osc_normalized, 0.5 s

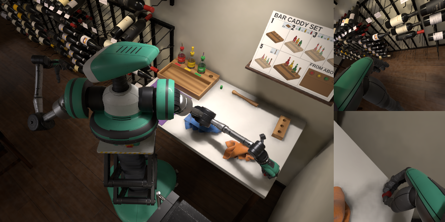R -150 -726 23, 2 1 -100, -38 -92 -2, 6, tips 15 36 124, 24 55 125, 7 59 125, -10 42 56, -22 42 51. L 384 456 203, 0 0 -100, -100 0 0, 96, tips 15 12 123, 21 -106 124, 4 -106 125, -13 -107 122, -28 -104 102. Base. Camera -704 -238 1169, 64 3 -77, 3 -100 -1

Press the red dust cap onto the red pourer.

[0.010, -0.014, 0.013, -0.007, -0.001, 0.007, 1.00, -0.001, -0.032, 0.014, 0.003, 0.017, 0.008, -0.003, 0.009, 0.003, 0.001, 0.006, -0.006, 0.000, 0.000, 0.000, 0.000, 0.000, 0.000, 0.000, 0.000, 0.000, -1.00, 0.000, 0.000, 0.000, 0.000, 0.000, 0.000, 0.000, 0.000, 0.000, 0.000, 0.000, 0.000, 0.000, 0.000, 0.000, 0.000, 0.000, 0.000]
